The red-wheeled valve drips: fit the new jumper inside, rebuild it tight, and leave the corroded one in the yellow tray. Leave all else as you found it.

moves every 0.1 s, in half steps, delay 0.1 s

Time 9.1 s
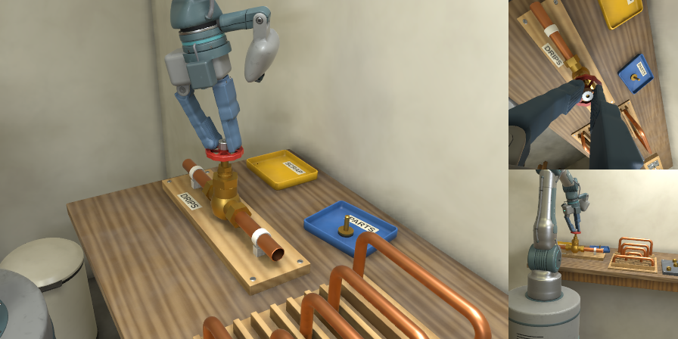C528 R492580420521598497595479477017e399488381

R499498508500396498500
R497496508500386498500
R495496507498384498500
R495496505498382498500
R493496505500378498500
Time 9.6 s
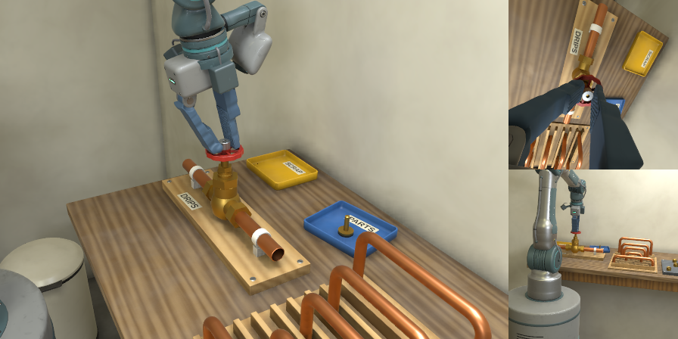C528 R491580423515598516577478560016e397487379

R492496503500374498500
R492496501500372498500
R492496499500370498500
R492496497500370498500
R495496495500370498500
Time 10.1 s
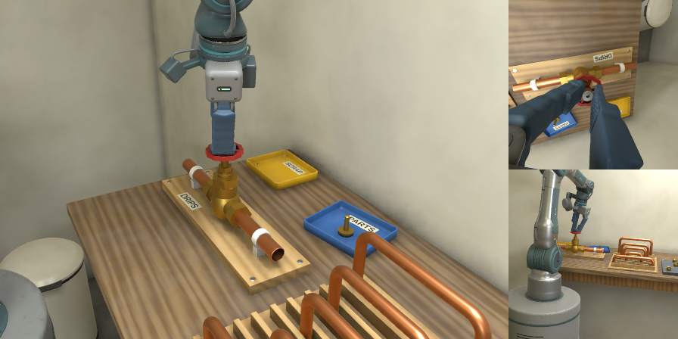C528 R488580423493597521482478596016e405488382

R495496493500370498500
R497496492500370498500
R499496492500370498500
R501496490500370498500
R503496490500368498500
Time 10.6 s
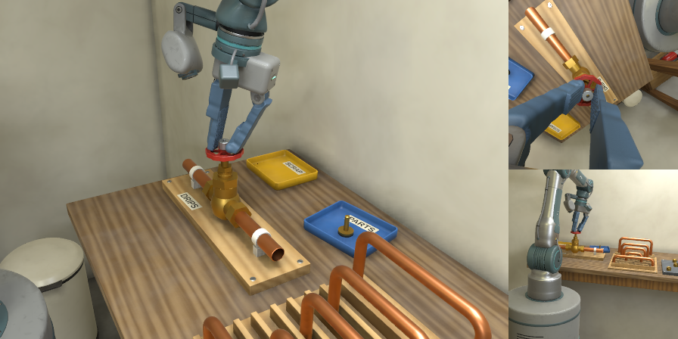C528 R487580421478597503406478526016e415491386

R505496493500368500500
R507496493500370500500
R509496495500370500500
R511496495500370500500
R510496497500370500500
